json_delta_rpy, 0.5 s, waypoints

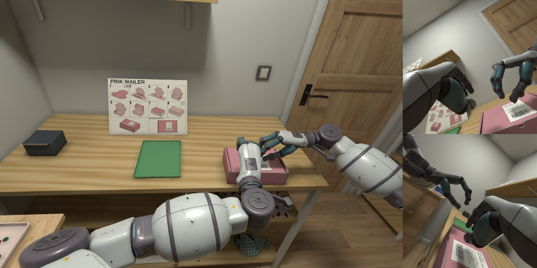R 726 -42 136, 5 67 -74, 5 74 67, 14, tips 21 40 153, 30 75 154, 6 75 155. L 672 64 186, 83 -9 -56, -56 -4 -83, 18, tips 21 -39 154, 30 -77 154, 5 -77 154. Base. Camera 125 288 649, 82 -9 -56, -7 -100 6

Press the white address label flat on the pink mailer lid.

{"right": {"position": {"x": 66.8, "y": -1.2, "z": -13.1}, "thumb": {"thumb_x": 0.1, "thumb_y": -0.1, "thumb_z": 0.3}, "index": {"index_x": 0.0, "index_y": -0.9, "index_z": 0.0}, "middle": {"middle_x": 0.0, "middle_y": 0.2, "middle_z": 0.1}}, "left": {"position": {"x": 0.2, "y": 0.0, "z": -0.5}, "thumb": {"thumb_x": -0.2, "thumb_y": 0.2, "thumb_z": 0.0}, "middle": {"middle_x": 0.0, "middle_y": 0.6, "middle_z": -0.4}}, "base": {"forward": 0.3, "left": 0.1, "turn_left": 0.0}}
